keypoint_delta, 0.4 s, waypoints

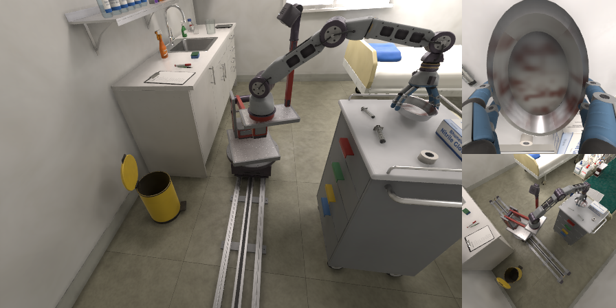R 765 520 856, -4 98 -20, 99 1 -16, 126, tips 18 -74 145, 18 73 146, -18 72 147, -18 -72 146. Base. Camera 1493, -5 65 76, 100 7 0

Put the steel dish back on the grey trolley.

R500527500510501497490501501t499504502i499487504m500473506r500532507 B500500500
